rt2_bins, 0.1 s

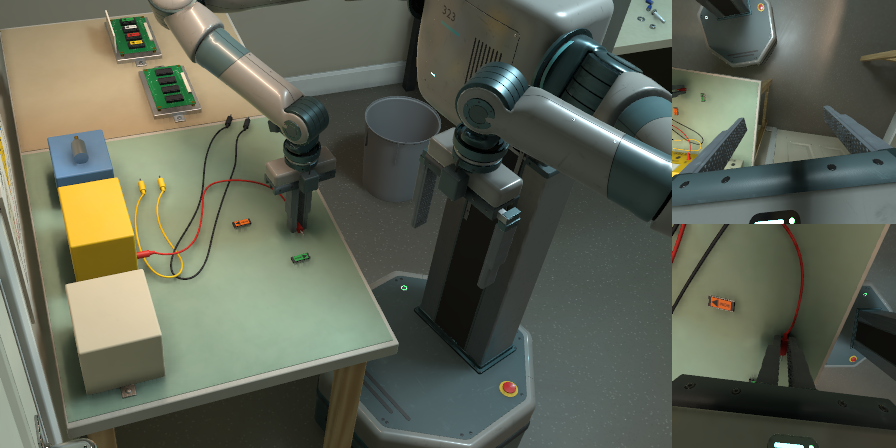R 370 -136 814, 0 0 -100, -99 16 0, 12. L 432 293 1157, 0 0 -100, 0 100 0, 128. Base. Camera 1122 790 1990, -49 -52 -70, -79 61 9

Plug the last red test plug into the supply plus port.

0 128 128 128 128 128 128 255 128 128 128 128 128 128 0 128 128 128
